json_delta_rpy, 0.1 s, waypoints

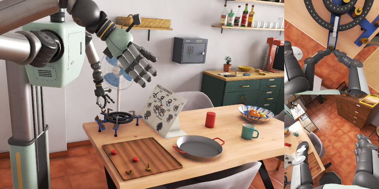R 496 -410 642, 79 9 -60, -4 -98 -19, 126, tips 0 -75 145, 23 74 147, 0 74 147, -23 74 147. L 119 617 119, 21 -12 -97, -43 -90 1, 6, tips 0 15 144, 23 -101 130, 0 -9 144, -23 -101 130. Base. Camera 538 -1171 789, -7 95 -29, 99 10 6

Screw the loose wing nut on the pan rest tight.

{"right": {"position": {"x": 0.4, "y": -0.5, "z": -0.2}}, "left": {"position": {"x": 0.4, "y": 0.2, "z": -8.5}, "rotation": {"roll": -2.6, "pitch": 1.6, "yaw": 11.0}, "grip": 0.12, "thumb": {"thumb_x": 0.0, "thumb_y": 3.2, "thumb_z": 1.1}, "index": {"index_x": 0.0, "index_y": -1.9, "index_z": -1.7}, "middle": {"middle_x": 0.0, "middle_y": -6.4, "middle_z": 2.2}, "ring": {"ring_x": 0.0, "ring_y": -1.3, "ring_z": -1.6}}}
